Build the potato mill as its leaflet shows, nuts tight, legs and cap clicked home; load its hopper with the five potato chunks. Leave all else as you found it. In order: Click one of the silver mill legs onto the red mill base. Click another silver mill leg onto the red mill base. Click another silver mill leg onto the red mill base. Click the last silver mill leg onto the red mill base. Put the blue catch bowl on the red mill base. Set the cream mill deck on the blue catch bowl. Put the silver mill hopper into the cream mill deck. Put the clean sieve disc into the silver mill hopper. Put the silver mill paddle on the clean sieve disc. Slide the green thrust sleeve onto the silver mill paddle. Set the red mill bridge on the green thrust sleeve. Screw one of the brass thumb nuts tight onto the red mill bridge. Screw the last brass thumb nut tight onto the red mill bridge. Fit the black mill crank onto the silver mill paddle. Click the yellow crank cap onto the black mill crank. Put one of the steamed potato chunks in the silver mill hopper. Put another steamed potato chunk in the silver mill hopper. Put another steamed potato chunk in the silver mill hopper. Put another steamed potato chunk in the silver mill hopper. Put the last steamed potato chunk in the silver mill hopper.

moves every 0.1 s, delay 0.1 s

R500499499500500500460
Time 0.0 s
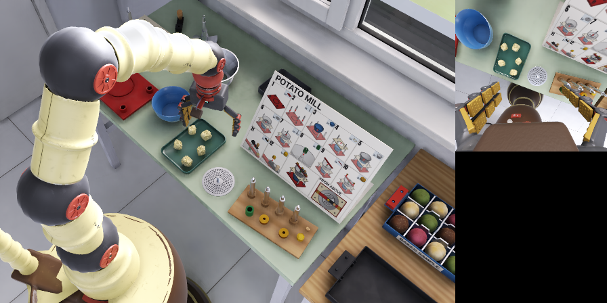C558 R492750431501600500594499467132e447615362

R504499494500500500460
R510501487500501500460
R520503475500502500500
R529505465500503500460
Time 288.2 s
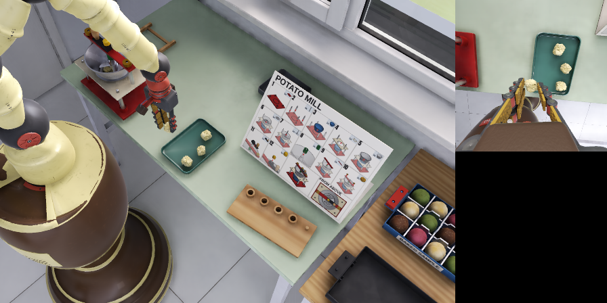C558 R451778461501600504580502440030e401619427

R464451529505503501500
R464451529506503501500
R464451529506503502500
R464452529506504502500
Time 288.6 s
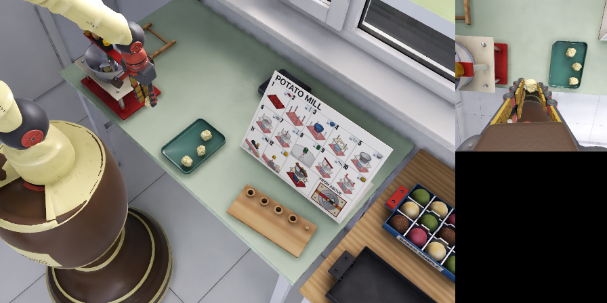C558 R437759472502599511577505437030e382612417

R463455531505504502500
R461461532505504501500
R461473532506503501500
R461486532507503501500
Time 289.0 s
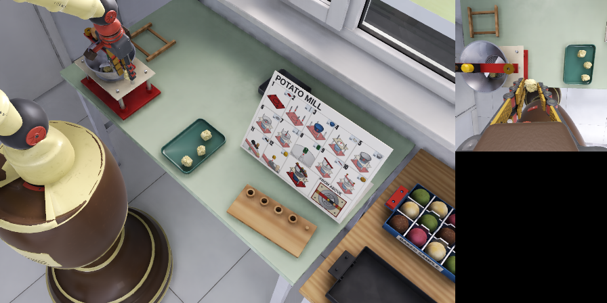C558 R422742485504598517574509433030e372609406

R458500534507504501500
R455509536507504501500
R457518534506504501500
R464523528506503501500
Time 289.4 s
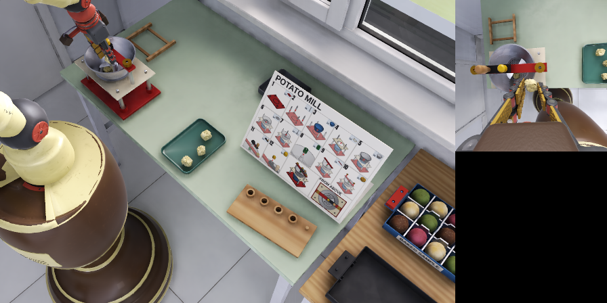C558 R405743500505597525570514430030e374610409

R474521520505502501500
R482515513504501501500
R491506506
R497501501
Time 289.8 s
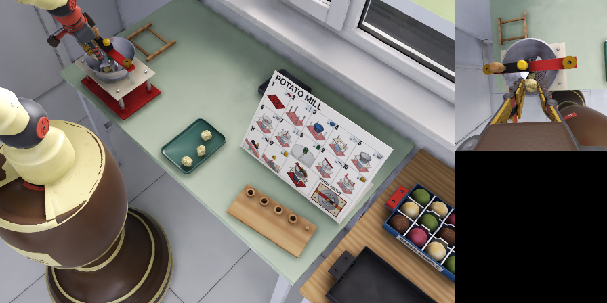C558 R396751508506595530568518429030e375611415

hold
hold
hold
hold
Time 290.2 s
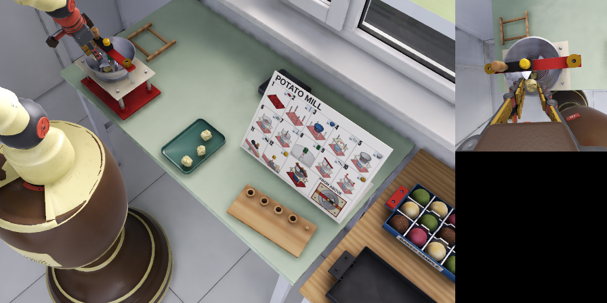C558 R395751508505595530568519429030e375611415

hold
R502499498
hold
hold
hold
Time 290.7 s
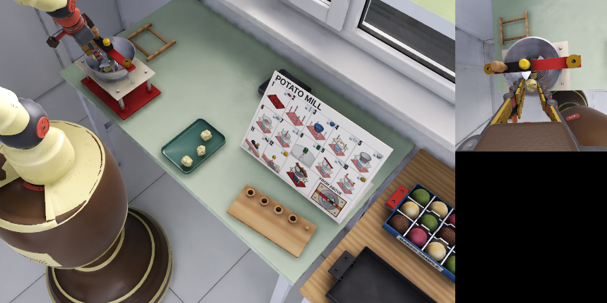C558 R396751508505595530568519429030e376611415

R501509502
R502520506
R502531510
R503532512
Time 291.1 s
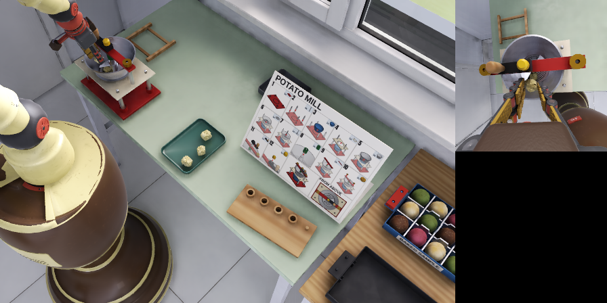C558 R396757510505595530568519429030e377612420

R502529508e506513532
R502521505
R501510501
hold
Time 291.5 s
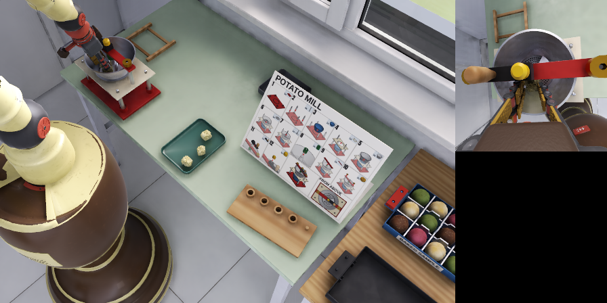C558 R397768513505595530568519429030e380616433

hold
hold
hold
R500499499500500500515
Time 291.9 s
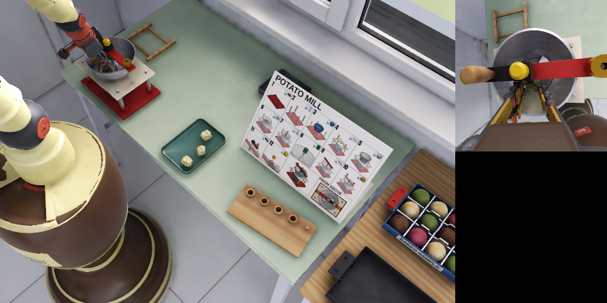C558 R397768513505595530568519429030e380617434

R500499499500500500509
hold
R501498499
hold
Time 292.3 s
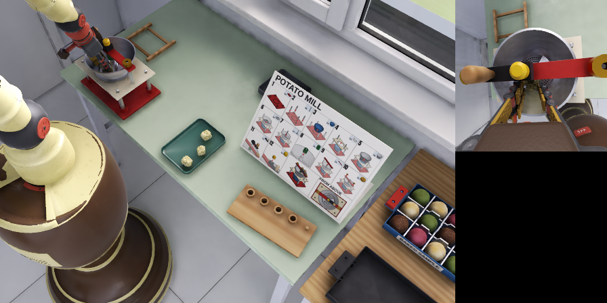C558 R397768513505595530568519429033e380617434

hold
hold
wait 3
R500490496
R499479493
